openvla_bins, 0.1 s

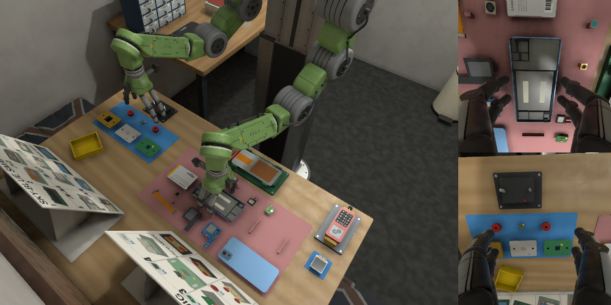R -299 -160 1118, -1 62 79, 79 49 -37, 126, tips 18 -74 147, 18 74 147, -18 74 147, -18 -74 147. L -34 141 988, -1 62 79, 62 -62 49, 82, tips 18 49 147, 18 -49 147, -18 -49 147, -18 49 147. Base. Camera 889, 1 -62 -79

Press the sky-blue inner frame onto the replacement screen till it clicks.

128 128 128 128 128 128 255 128 128 128 128 128 128 128 128 128 128 128 128 128 129 129 128 128 128 166 128 128 128 128 128 128 128 128 128 128 128 128 128 128 128
